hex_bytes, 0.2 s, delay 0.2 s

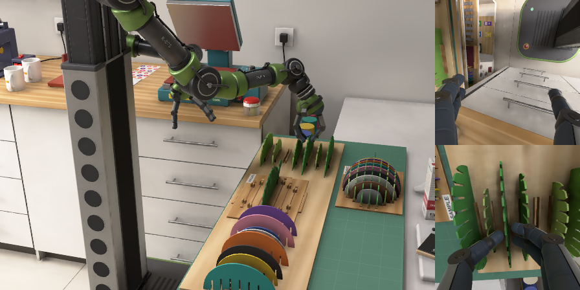R 293 766 1804, 0 100 -1, -96 0 29, 12, tips 0 -15 145, 12 14 147, -12 14 147. L -100 748 1927, 29 95 -9, -91 31 28, 126, tips 0 75 145, 12 -74 147, -12 -74 147. Base. Camera 859, -1 40 92, 100 2 0

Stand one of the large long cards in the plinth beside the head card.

800800800800800800F168008348008007BF8018007BF801800800800800800800000800800800800800800800800800800800800
